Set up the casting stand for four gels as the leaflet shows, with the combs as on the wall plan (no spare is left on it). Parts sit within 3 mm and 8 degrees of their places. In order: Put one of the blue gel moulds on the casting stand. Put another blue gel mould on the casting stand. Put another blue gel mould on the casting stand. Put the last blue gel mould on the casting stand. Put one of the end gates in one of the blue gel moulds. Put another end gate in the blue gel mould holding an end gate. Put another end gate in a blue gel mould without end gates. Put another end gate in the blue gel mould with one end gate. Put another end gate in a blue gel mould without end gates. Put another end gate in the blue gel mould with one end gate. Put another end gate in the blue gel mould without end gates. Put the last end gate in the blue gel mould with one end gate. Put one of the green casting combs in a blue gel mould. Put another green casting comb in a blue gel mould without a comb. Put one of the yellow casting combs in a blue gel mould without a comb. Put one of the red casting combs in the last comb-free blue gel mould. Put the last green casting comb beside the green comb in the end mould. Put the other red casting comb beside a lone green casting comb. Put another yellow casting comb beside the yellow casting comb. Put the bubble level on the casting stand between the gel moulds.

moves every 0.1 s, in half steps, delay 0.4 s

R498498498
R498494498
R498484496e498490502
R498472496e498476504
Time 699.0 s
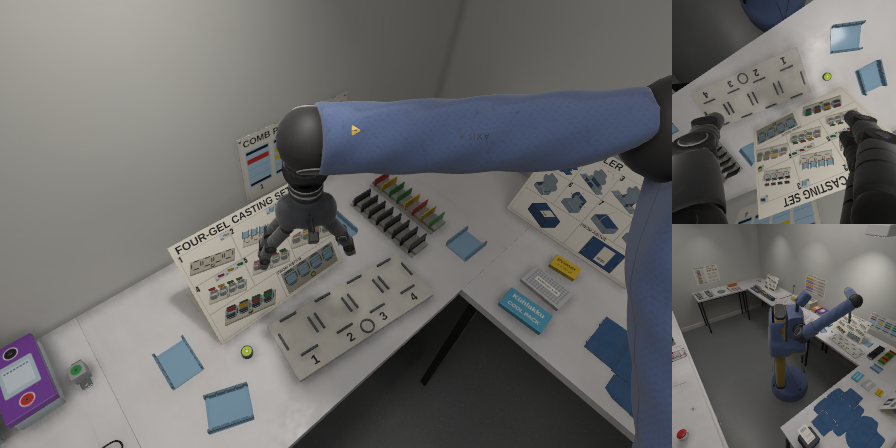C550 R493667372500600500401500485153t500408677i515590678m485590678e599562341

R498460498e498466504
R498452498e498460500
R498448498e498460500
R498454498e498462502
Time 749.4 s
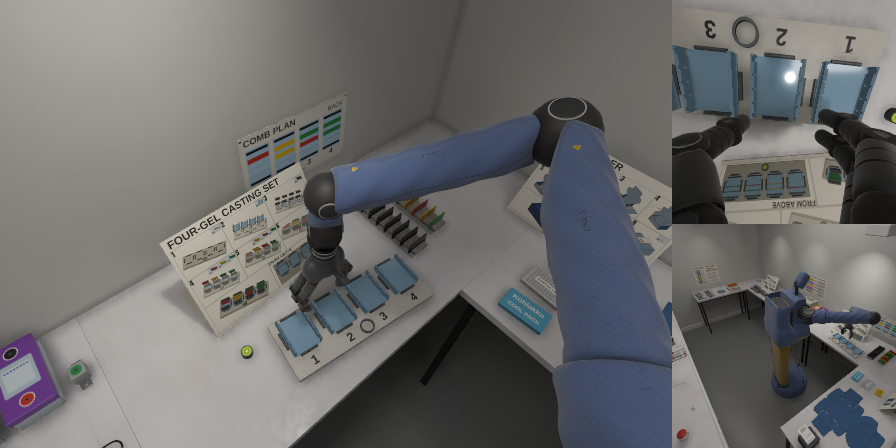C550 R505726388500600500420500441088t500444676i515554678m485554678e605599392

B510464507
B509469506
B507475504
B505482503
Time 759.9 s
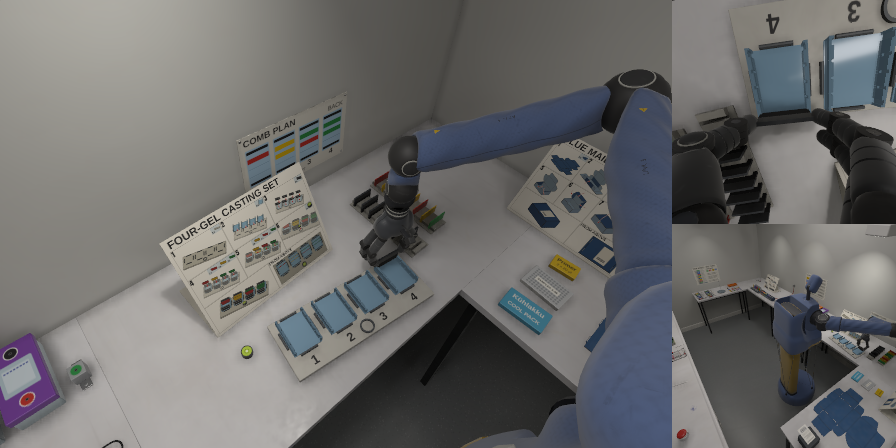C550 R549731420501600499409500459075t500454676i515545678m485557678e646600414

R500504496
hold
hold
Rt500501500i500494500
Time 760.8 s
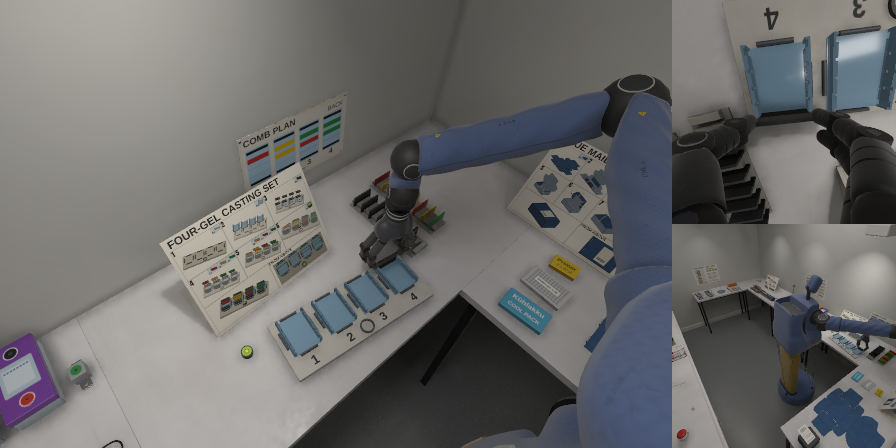C550 R549734420500600499409500459076t500452677i515545679m485557678e646601414

Rt500492500i500508500
Rm500501500
Rt500496500i500505500m500497500
R498482498m500495500
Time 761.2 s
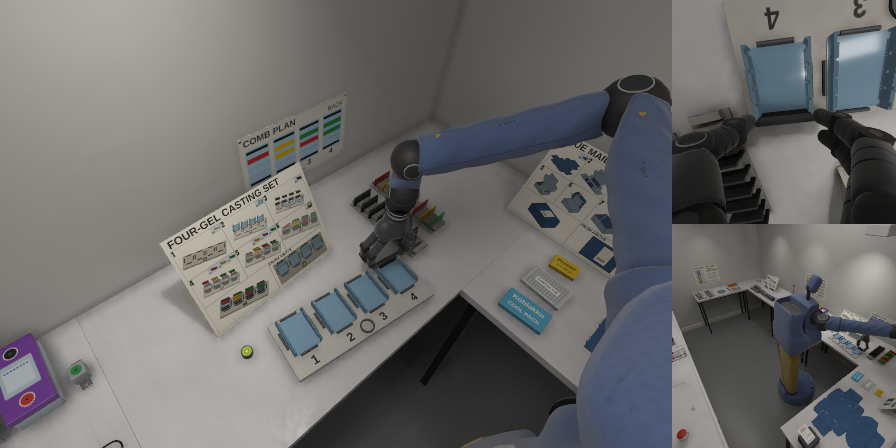C550 R549734420500600499409500460083t500450677i515549679m485561678e646602414

R500462498m500493500e508482495
R509442511500498500500e519472489
R524428530500494498500e533468485
R540442553500492498500m500499500e539480483
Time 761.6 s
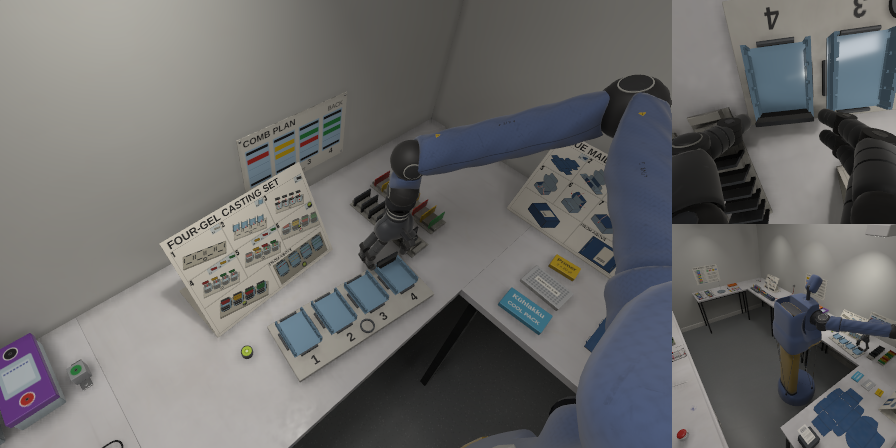C550 R549733420500600499409499459090t500444677i515555679m485559678e646601414

R556470575500490500500e544496481
R564494585500488500500e541506483
R562506583502488498500e531512488
R547520564502492498500e516516495
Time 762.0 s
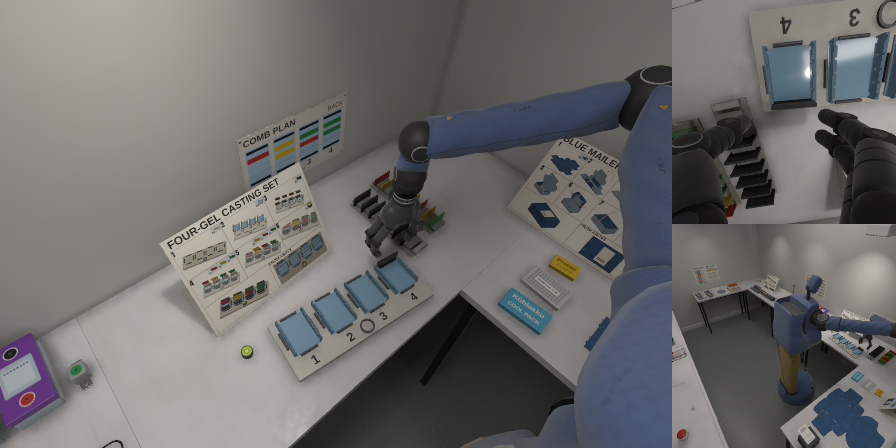C550 R554720427500600500410500456088t500444677i515555679m485555678e653595410

R531536541502494498500e506518500
R517536519
R506528504
R500516498502500500500
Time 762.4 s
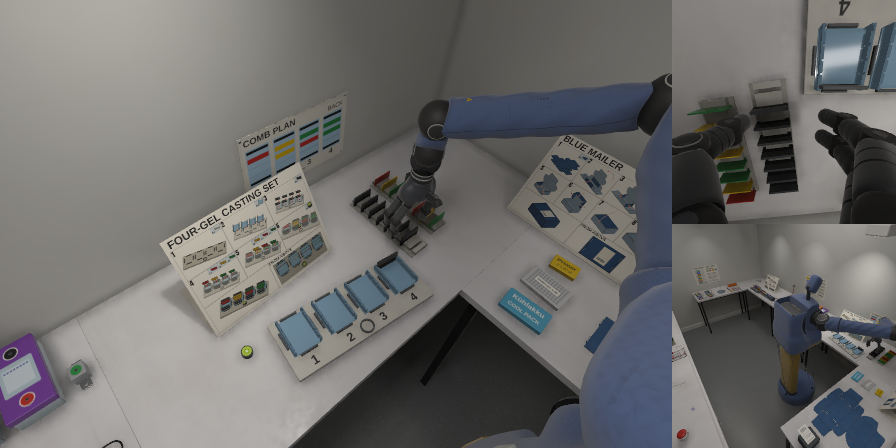C550 R568723446500600499414499448088t500444677i515555679m485555678e660596407

R498504498
hold
hold
hold
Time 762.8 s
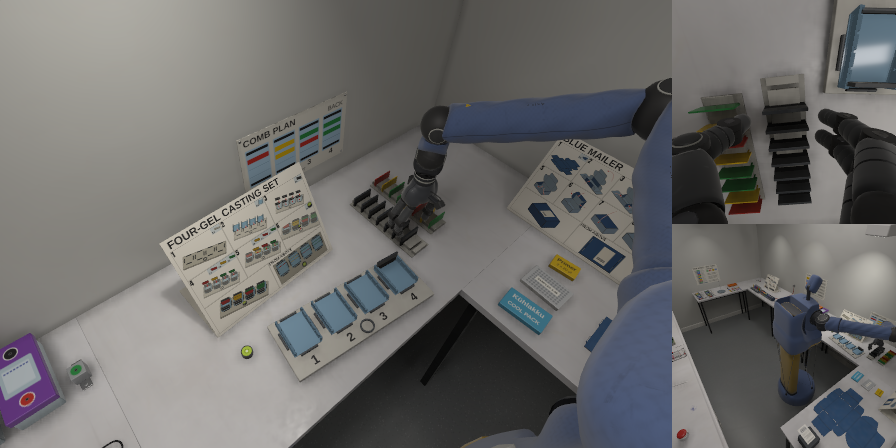C550 R569729448500600500415500447088t500444677i515555679m485555678e660599408

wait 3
R496508496t500497500i500503499m500503500
R496522496
R498530496t500497500
R500530496i500501500
R500522496
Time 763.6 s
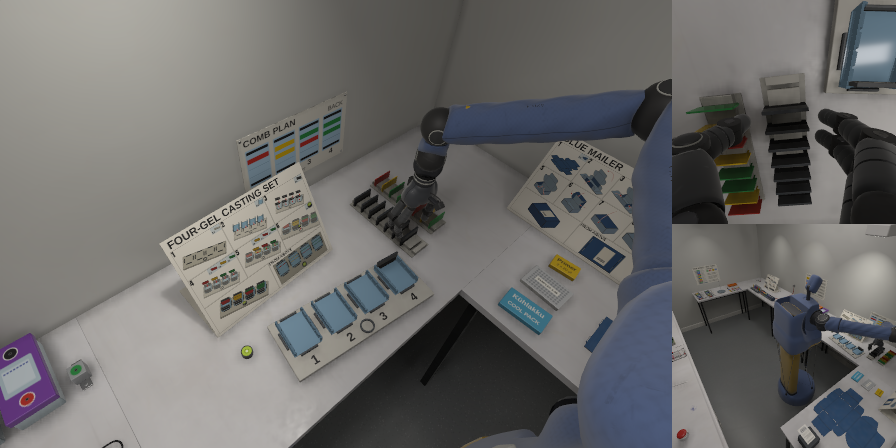C550 R569729448500600500415500447088t500444677i515555679m485555678e660600408

R500514496
R498506496
hold
hold
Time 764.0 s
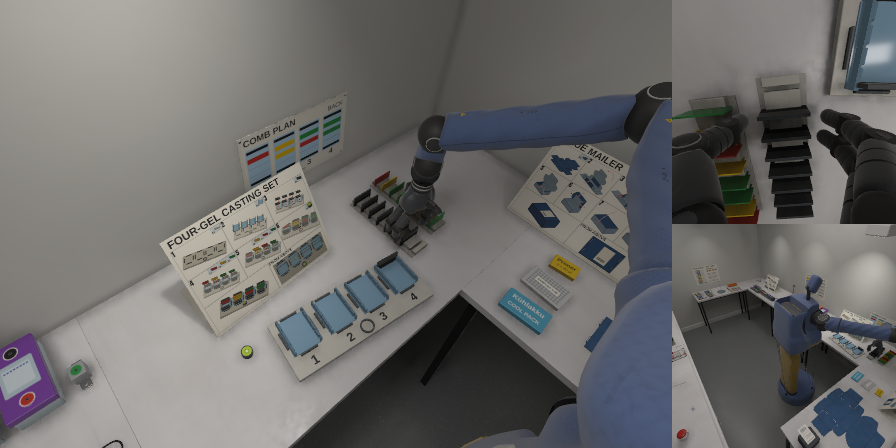C550 R569736448500600500415500448094t500441677i515558678m485557678e658603409

R500496498
hold
hold
Rt500513500i500487500
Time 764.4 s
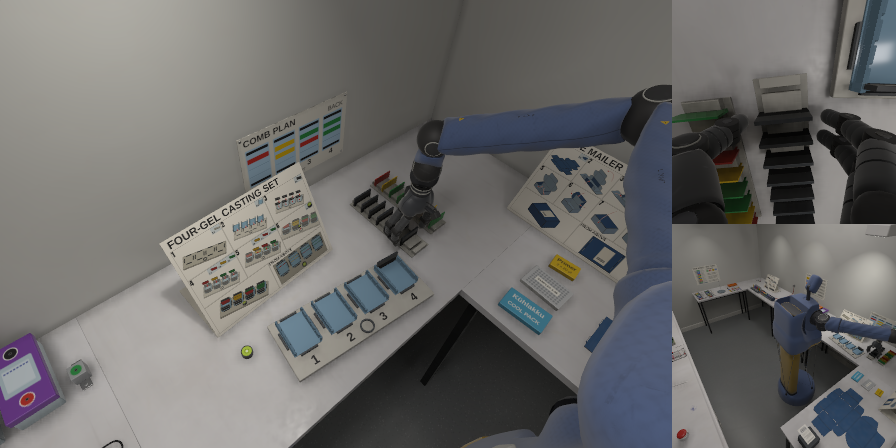C550 R569738448500600500415500447094t500441677i515558678m485557678e658604409

hold
Ri500488500
Ri500490500
Rt500503500i500490500
Rt500505499i500489499
Rt500507499i500488499
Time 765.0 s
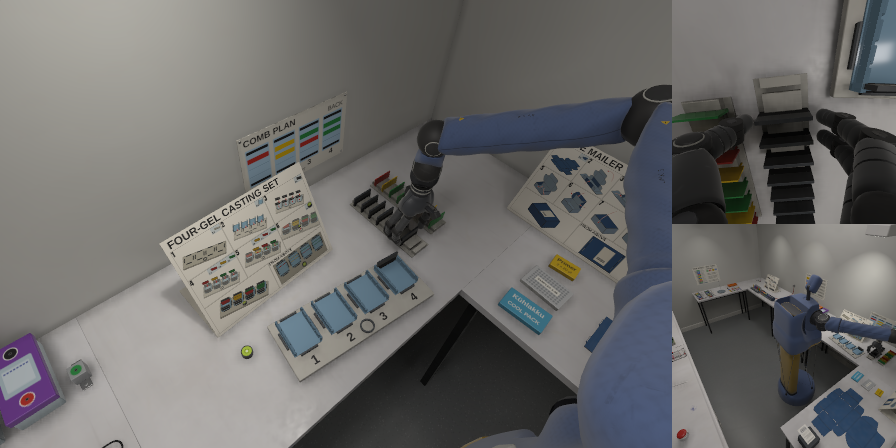C550 R569738448500600500415500447077t500452677i515547678m485557678e658604409

Rt500510498i500487498
Rt500511498
Rt500513498
hold
hold
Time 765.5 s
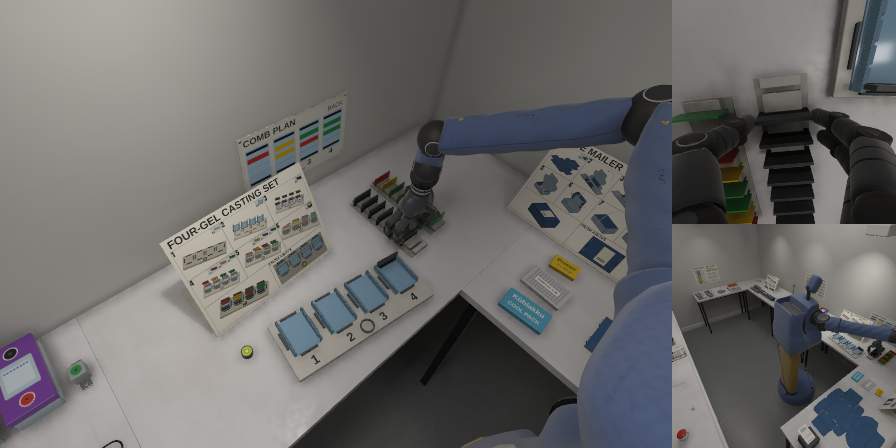C550 R569738448500600500415500447076t500452677i515544678m485557678e658604409

R498478498
R498454498
R498426494
R499412486
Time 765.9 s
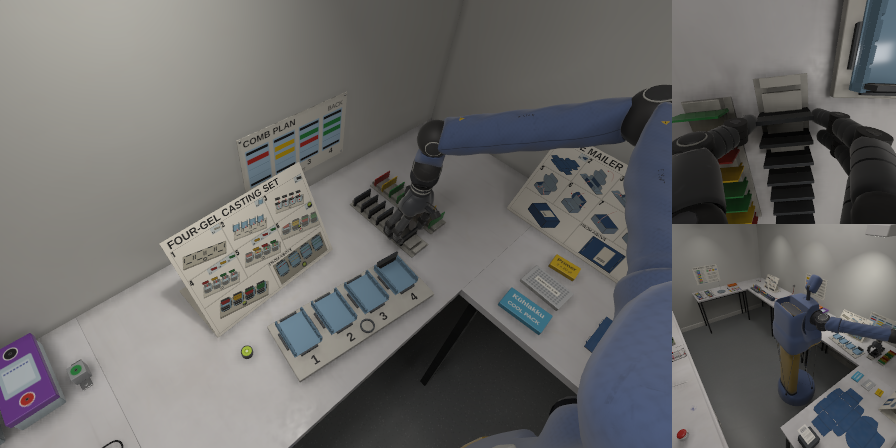C550 R569738448500600500415500447075t500454676i515545678m485557678e658604409

R491418457500504496500
R484436426502508494500
R481464406502508494500e500486498
R480484396500508496500e494492502
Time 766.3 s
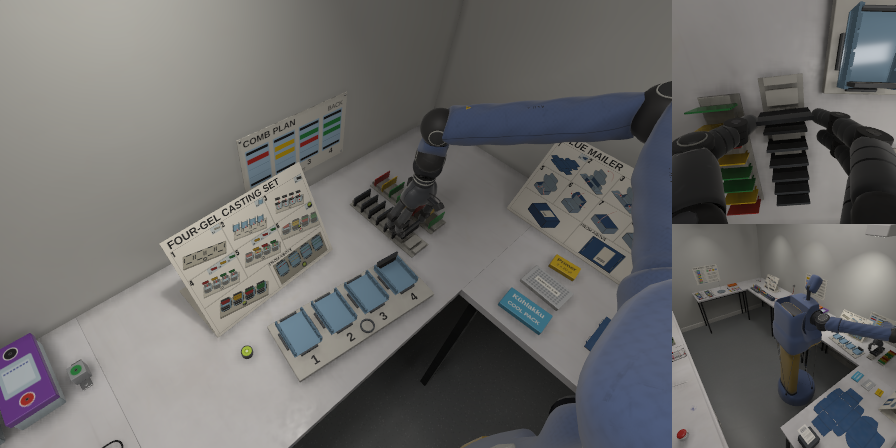C550 R569722446500600500415500448075t500454676i515545678m485557678e662599407

R479496390500508496500e483496507
R478500392500508496500e477498510
R480506396498508496500e475502512
R483514408498508496500e471504514
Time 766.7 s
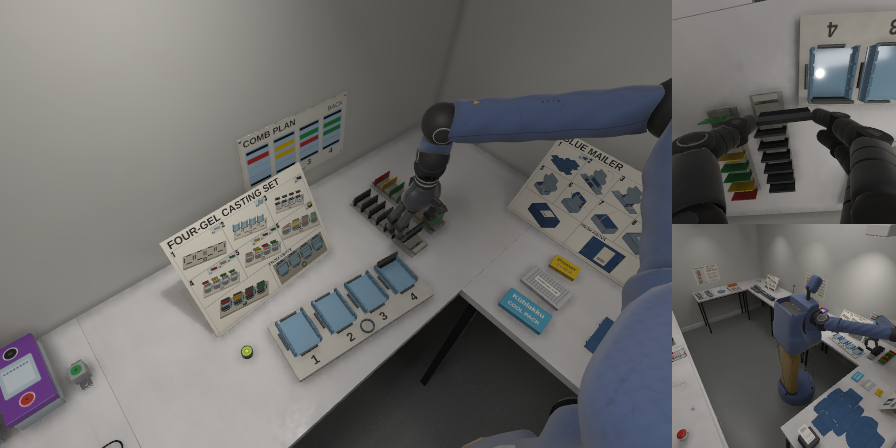C550 R565715428503600502412504453075t500454676i515545678m485557678e662595406

R489532439
R492544469
R497538488
R500526494
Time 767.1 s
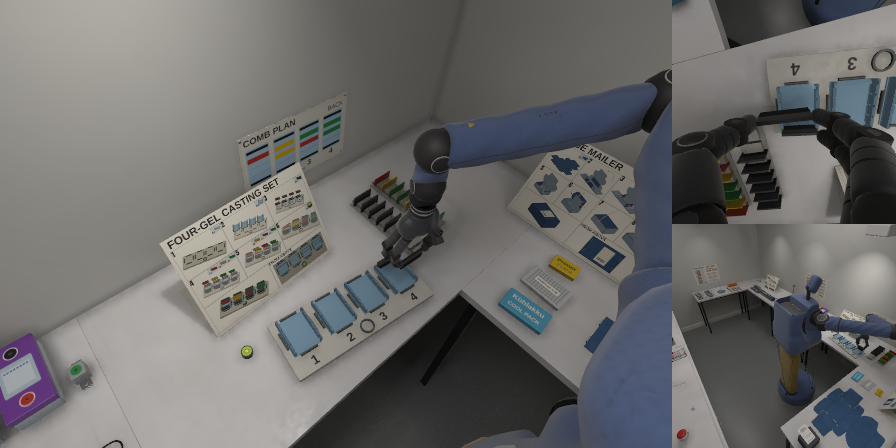C550 R561718404507600503409507459075t500454676i515545678m485557678e656594409

R500512496
hold
hold
hold
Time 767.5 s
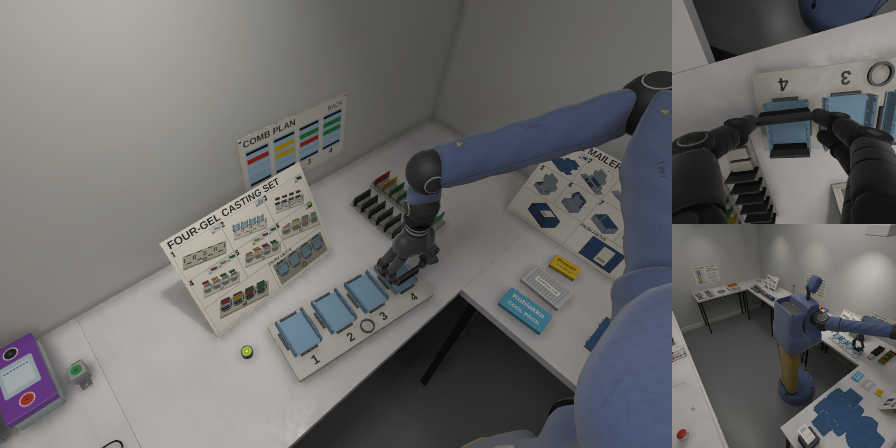C550 R561726402507600502409507459075t500454676i515545678m485557678e652599411

hold
R500502500502502500500
R500504500
R500504498
R500504496
R498504496
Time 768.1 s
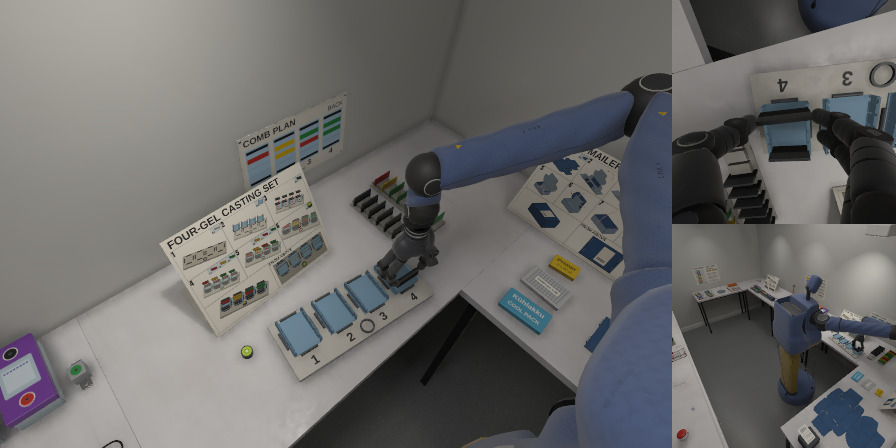C550 R560726402507600502409507459075t500454676i515545678m485557678e652599411

R496502496
R496500496498500502500
R500502498498500504500
R502506498498500506500
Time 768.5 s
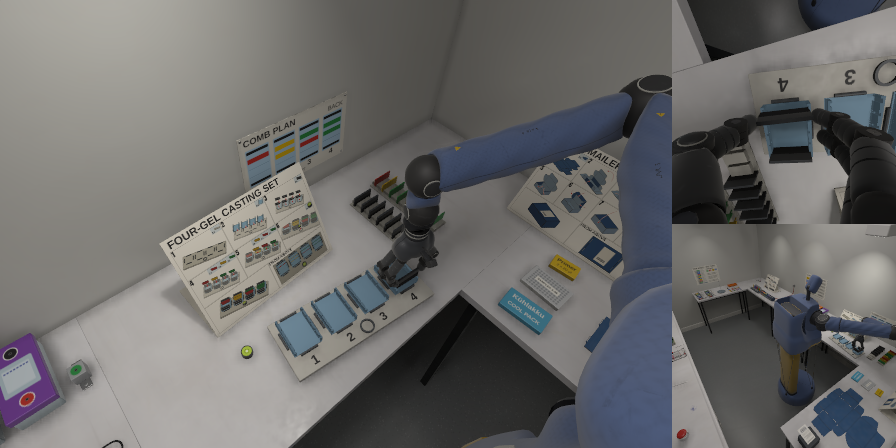C550 R561728402507600503409507460075t500454676i515545678m485557678e652600411

R504508500495500508500
R504508500495500508500
R502508498496500506500
R500506498
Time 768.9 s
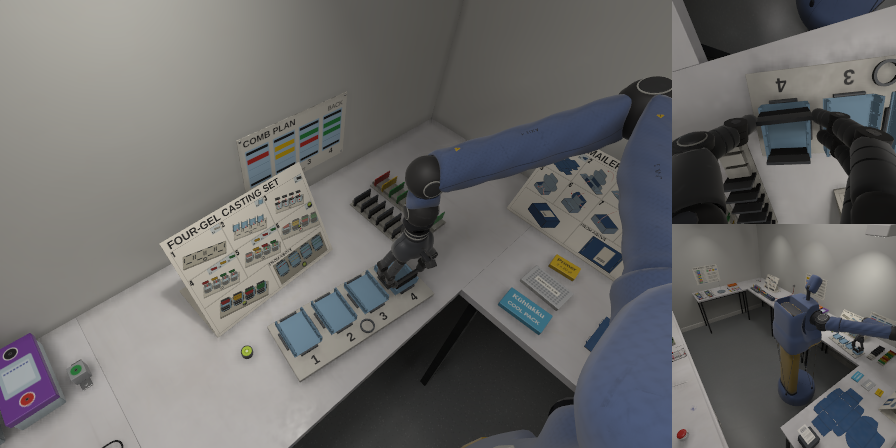C550 R560729402505600501409505459075t500454676i515545678m485557678e655602410

R500506498e504502498
R500508498
R500508498
hold
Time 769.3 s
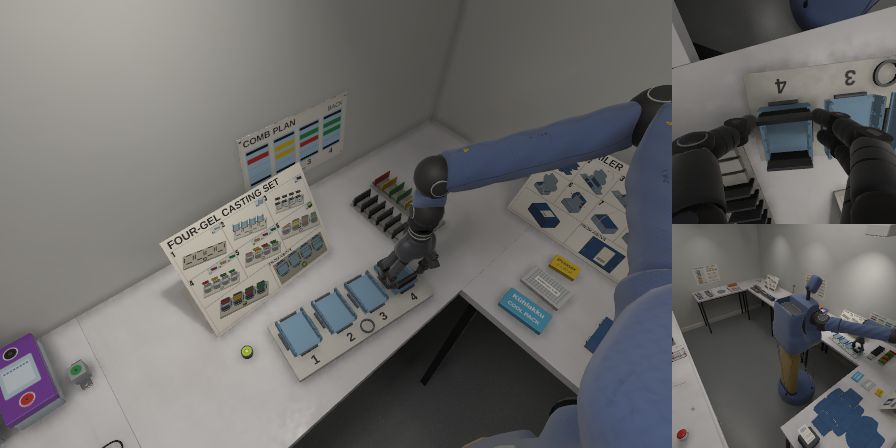C550 R561732402500600498409499459075t500454676i515545678m485557678e659604409

hold
R498498496
hold
hold
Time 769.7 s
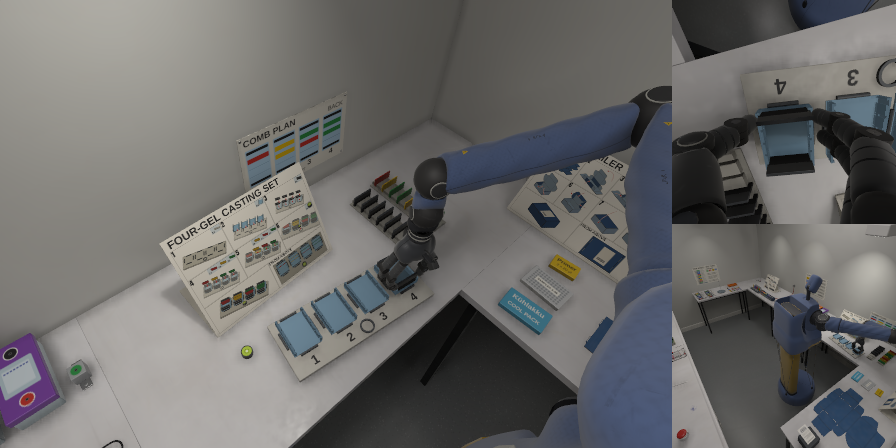C550 R561734403500600498409499459075t500454676i515545678m485557678e659604409

hold
Rt500500501i500495500
Rt500500501i500499500
Rt500499500i500501500m500501500
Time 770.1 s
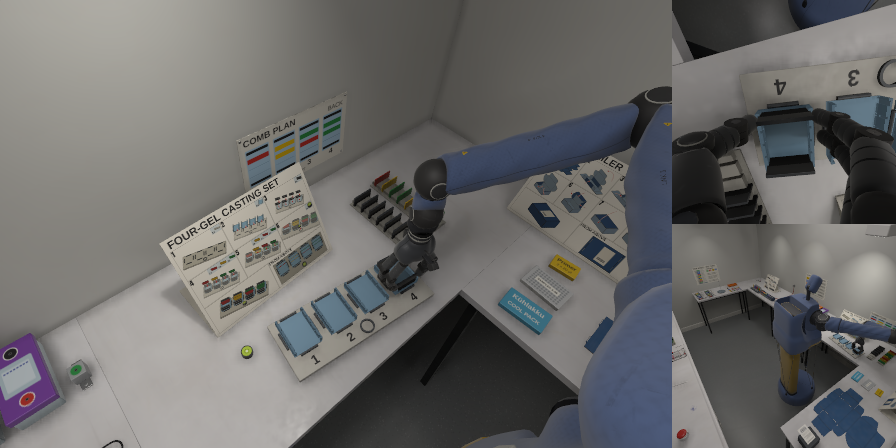C550 R561734402500600498409499459075t500454676i515545678m485557678e659604409

R500498498t500499499i500502500m500503500
Rt500498499i500504500m500504500
Rt500494500i500507500m500506500
Rt500493500i500508500m500502500
Rm500498500
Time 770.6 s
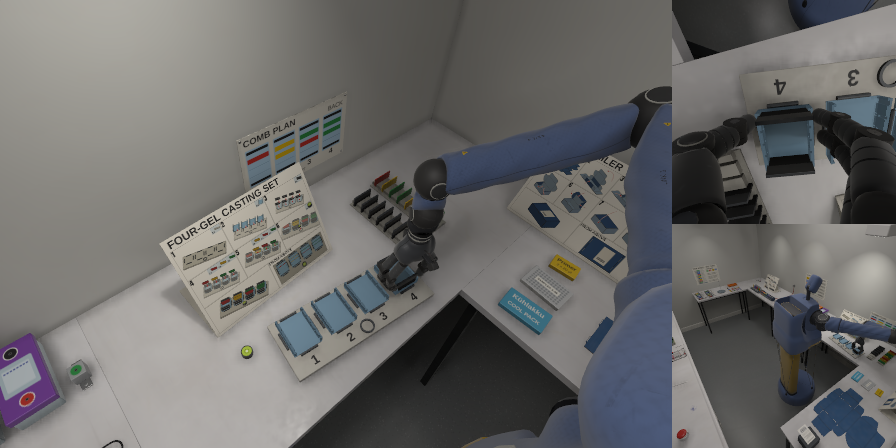C550 R561734403500600498409499459079t500451676i515547679m485559678e659604409

R498490498i500502499m500495500
R498470498m500494500
R500448506m500495500
R502432530502498500500e519472487
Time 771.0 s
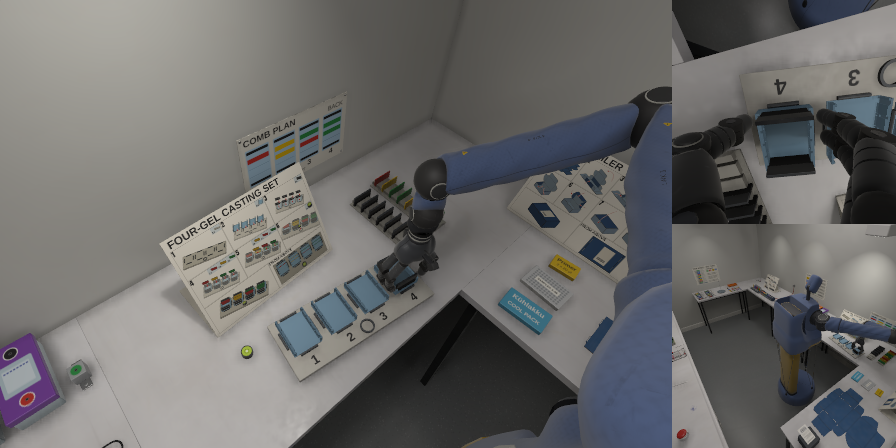C550 R561734403500600498409499459090t500445676i515554679m485562678e659604409

R501434560502494500500m500498500e515470489
R503458593500492500500e504484494
R503484613500492498500e496494502
R505496619502492498500e490500505
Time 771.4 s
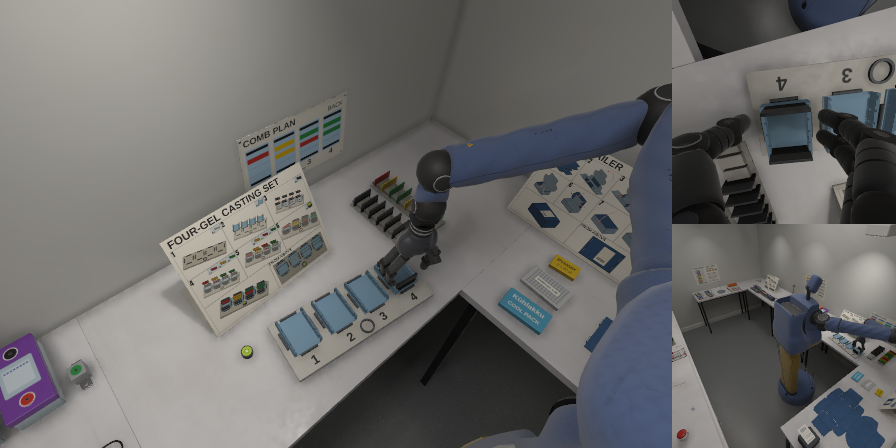C550 R561724406500600499409499459088t500444676i515554678m485556678e662600407

R503498617502490500500e479496508
R503502611504490500500
R504510601504492500500
R504528575504494498500
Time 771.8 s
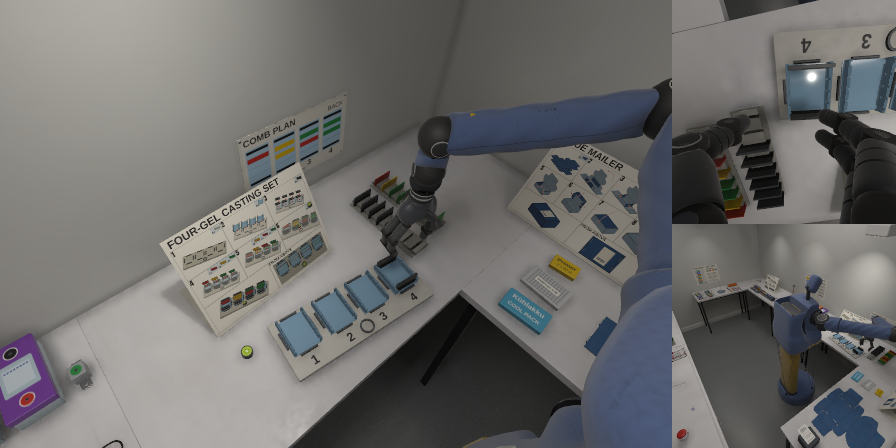C550 R562719430500600498412499453088t500444676i515554678m485555678e661597407

R500540548
R500538522504498500500
R500526502
R500510494
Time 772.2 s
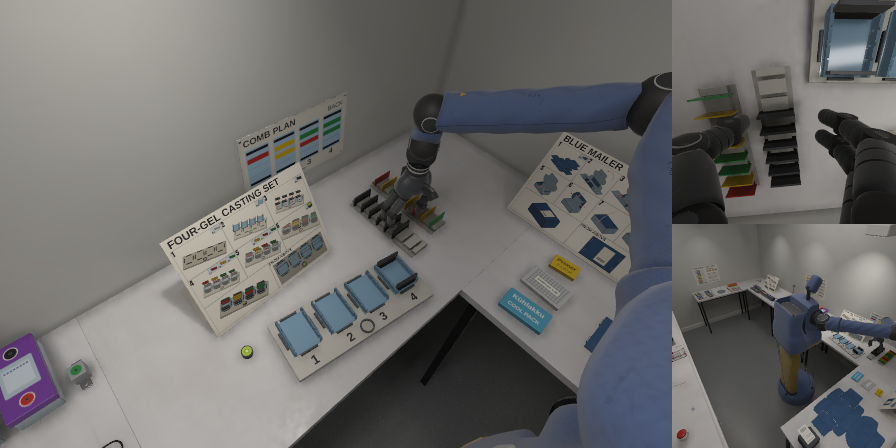C550 R563722452500600499415499448088t500444676i515554678m485555678e655598410

hold
hold
hold
R498510496t500497500i500503500m500503500
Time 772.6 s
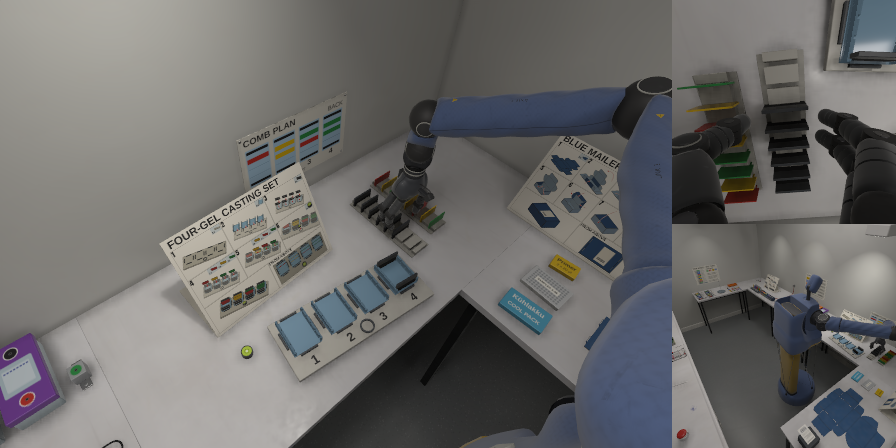C550 R563729455500600500415500447088t500444676i515554678m485555678e653601411

R498522496e490510505
R498530496e490512505
R498530496500500500500m500501500e492518505
R500524496e490516505
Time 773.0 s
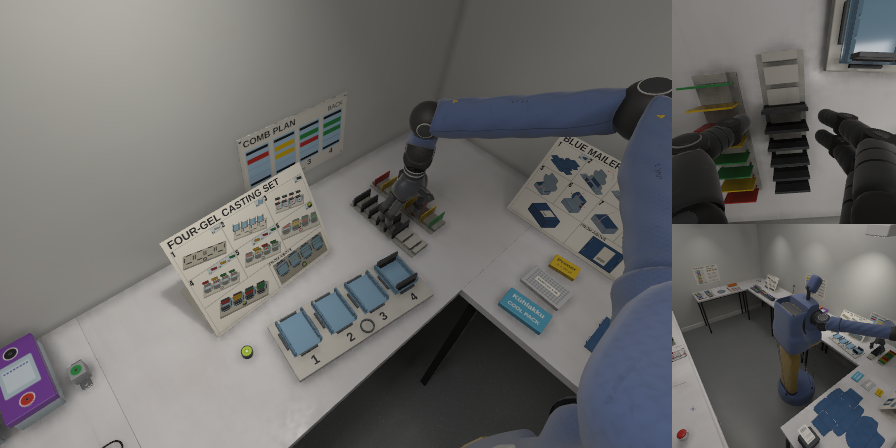C550 R563730455500600500415500447089t500444676i515555678m485555678e653601411

R500514498
R500504498
hold
hold
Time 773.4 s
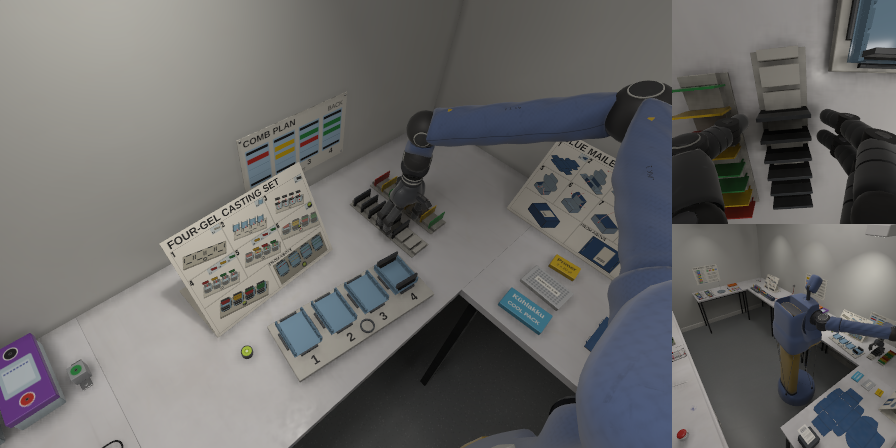C550 R563737455500600500415500447093t500442676i515557678m485557678e651604412

hold
Rt500512500i500490500
Ri500488500
Rt500510500i500489500
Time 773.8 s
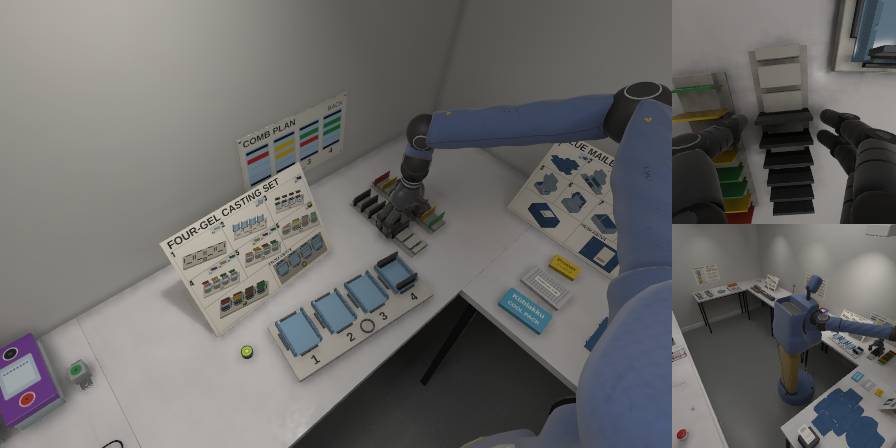C550 R563738455500600500415500447093t500442676i515557678m485557678e651604412

Ri500490500
Rt500503500i500491500
Rt500505500i500490500
Rt500507500i500490500
Rt500509500i500489499
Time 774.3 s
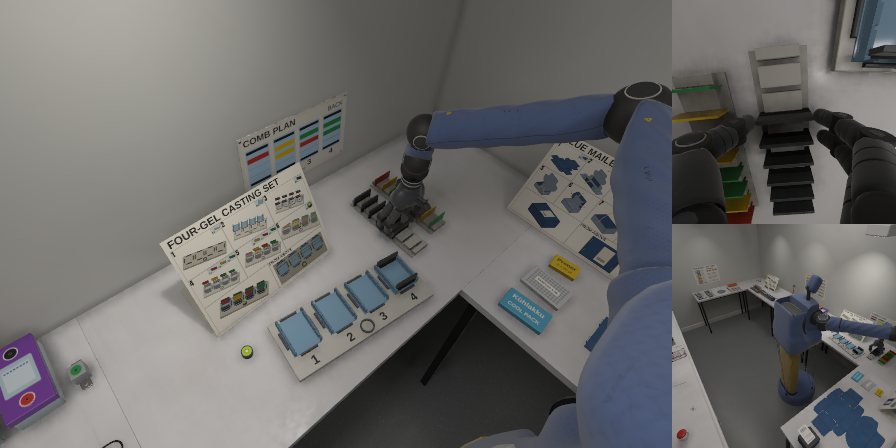C550 R563738455500600500415500447077t500452676i515546678m485557678e651604412

Rt500511499i500487498
Rt500512499
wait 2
R500478496
R498454496
R496424494
R489408485500502498500e509464493
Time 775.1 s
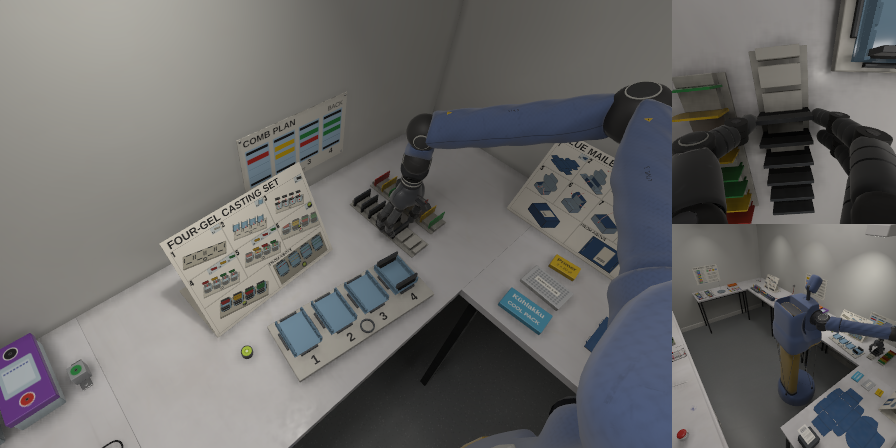C550 R563738455500600500415500447075t500454677i515545679m485557678e651604412

R469416461500504498500e490464499
R449438436500506496500e473472506
R438466419500506494500e459484513
R433488410500506496500e451492516
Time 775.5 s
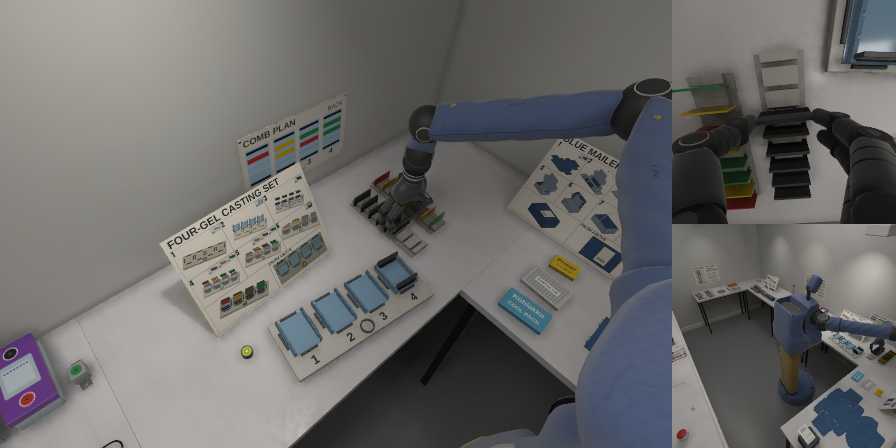C550 R563726454500600500415500447075t500454677i515545679m485557678e654598410

R431496408500506496500e440496519
R433498408500506496500e436496519
R431498406500506498500e432496517
R431498408500508498500e428498516
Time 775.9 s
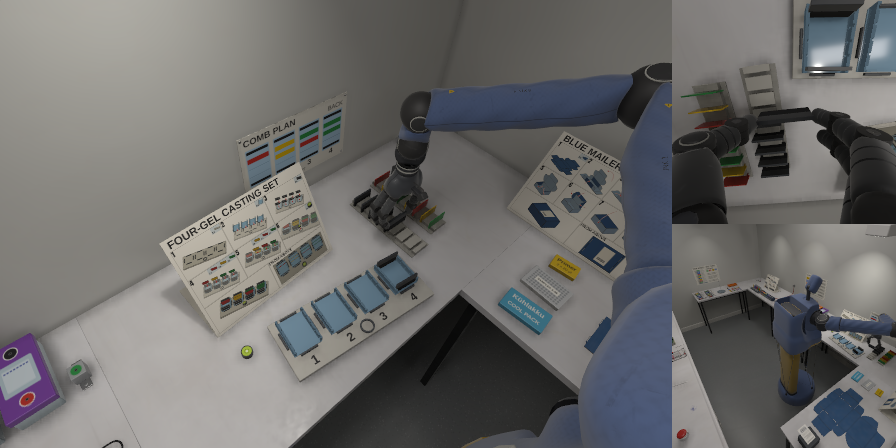C550 R552715439502600501413503451075t500454677i515545679m485557678e646593412

R435502413500506498500e417484514
R442512421500504498500e415474509
R460528447500504498500e439500509
R480542472e469526510
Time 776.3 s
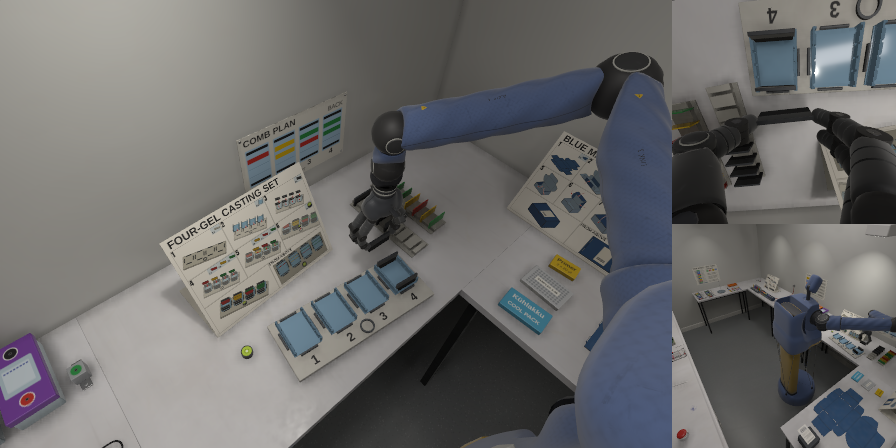C550 R535715417505600503410506457075t500454677i515545679m485557678e630591416

R495540488e489530507
R500528496e500520504
R500512498e506510502
Re504504500
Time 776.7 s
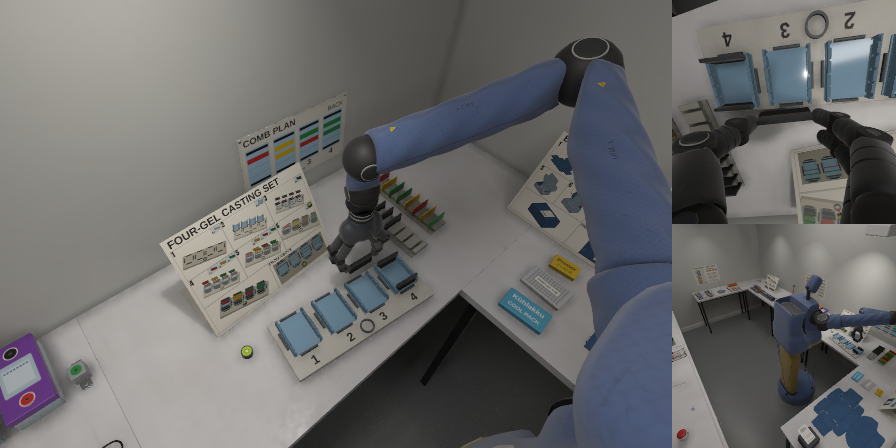C550 R526720405508600503409508459075t500454677i515545679m485557678e615590419

hold
hold
hold
R502502496
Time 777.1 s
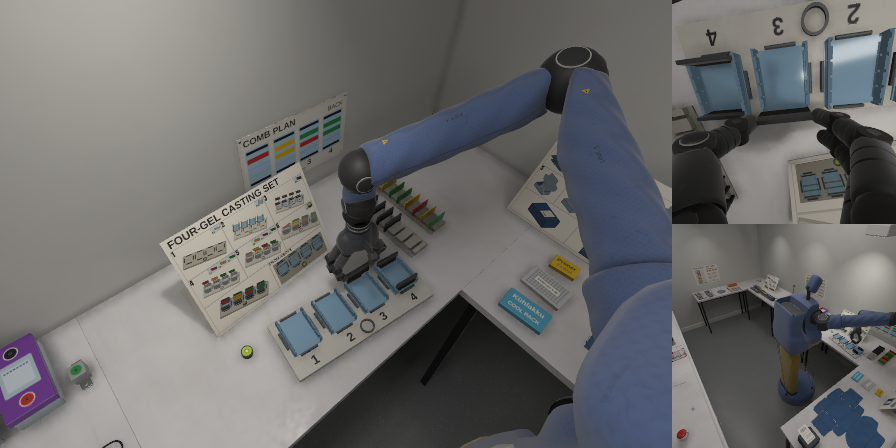C550 R526726405507600503409508459075t500454677i515545679m485557678e614592419

R502504496502500500500
R500504496
R500504496
R498504496
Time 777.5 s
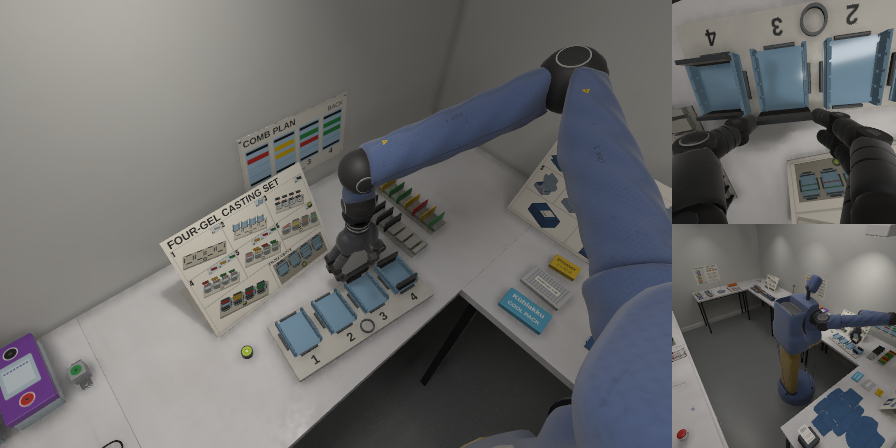C550 R526727405507600503409508459075t500454677i515545679m485557678e614592419

R496502496
R498502496
R500502498498500502500
R502504500496500506500
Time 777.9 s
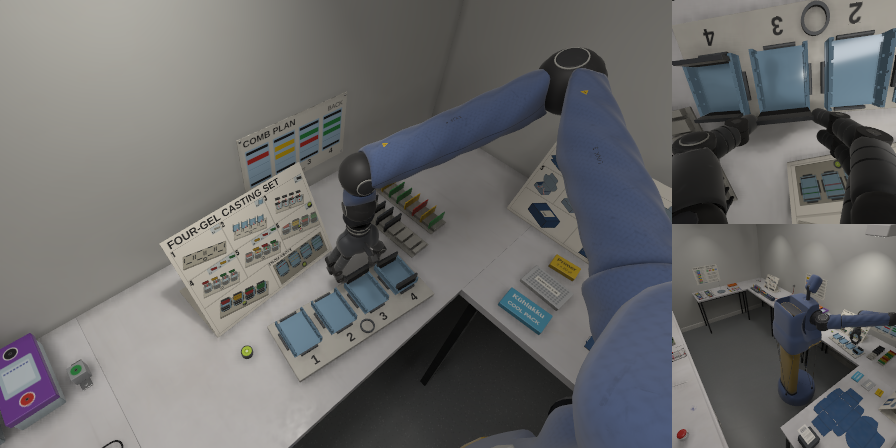C550 R526728405507600503409508459075t500454677i515545679m485557678e614593419

R504506500495500508500
R504506500495500508500
R502506498498500506500
R500508498498500504500
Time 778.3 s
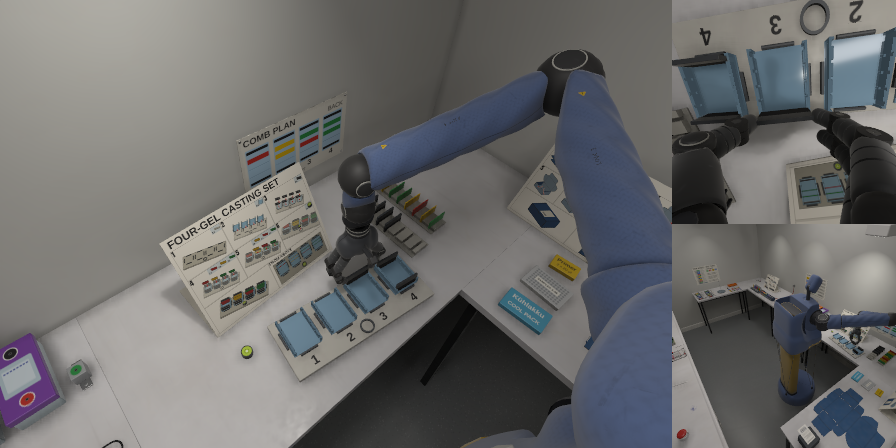C550 R525729405506600502409506459075t500454677i515545679m485557678e616595419

R500508498
R500508498
R500508498
R500504496
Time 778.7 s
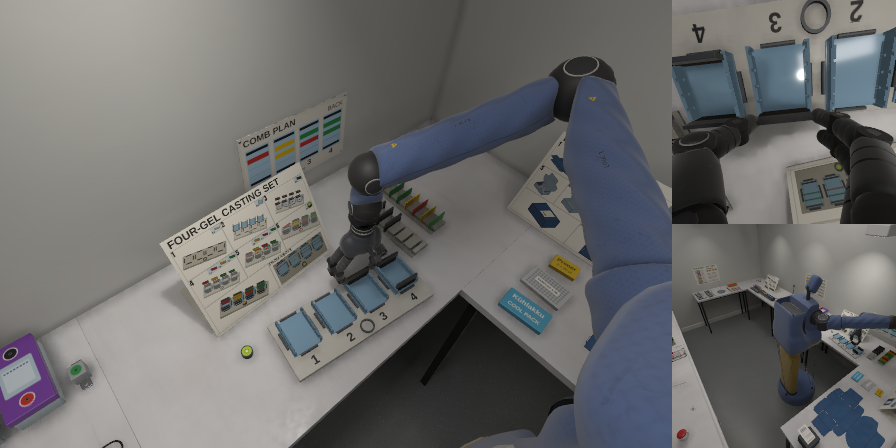C550 R526731405501600499409501459075t500454677i515545679m485557678e621598419

R500500496
hold
hold
Rt500500499i500495500
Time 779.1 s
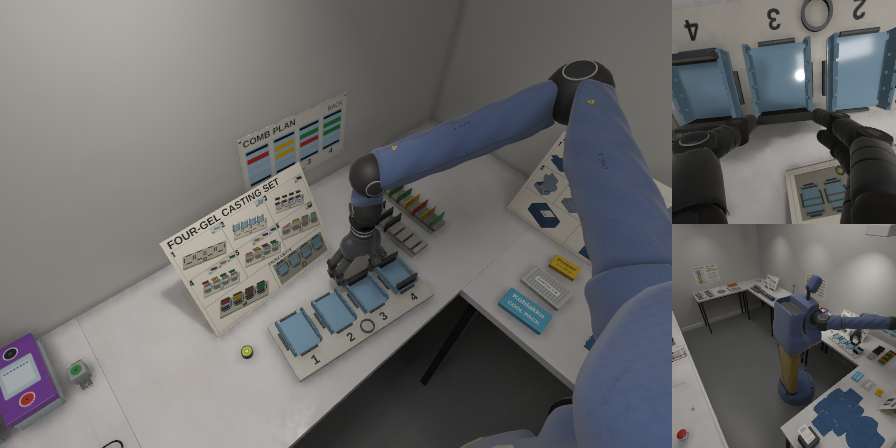C550 R526734405501600499409500459075t500454677i515545679m485557678e621599419

Rt500500499i500499500
Rt500499500i500501500m500501500
Rt500499501i500502500m500503500
Rt500497501i500503500m500504500
Rt500495500i500505500m500505500
Rt500493500i500508500m500503500
Rt500494499i500506499m500499500
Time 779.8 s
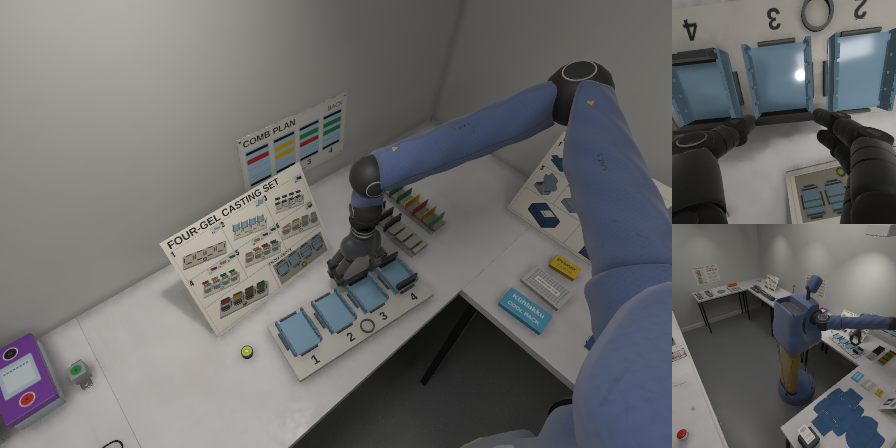C550 R526734405501600499409500459079t500451677i515547679m485559678e621599419

R498492498m500496500
R498472498m500494500
R502450504m500494500e512474495
R514436525502498500500e531464490
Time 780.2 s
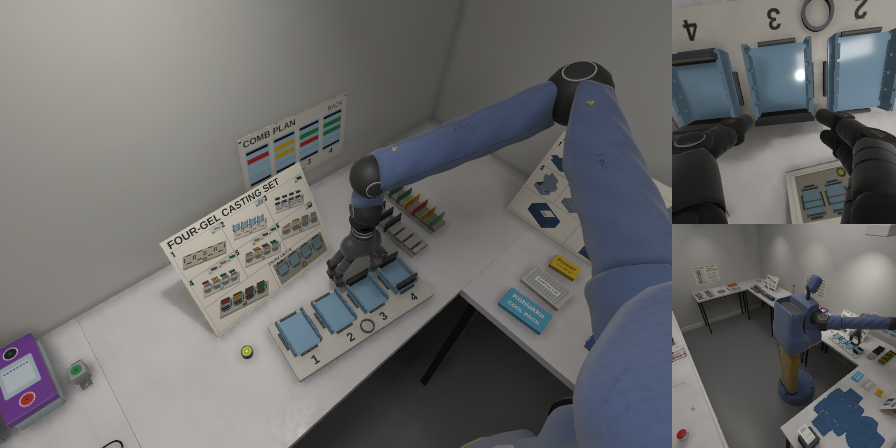C550 R526734405501600499409500459090t500445677i515554679m485562678e621599419

R528434548502496500500e547466486
R544458576500496500500e557482484
R553482594500494500500e555498486
R554496603500492500500e547508490
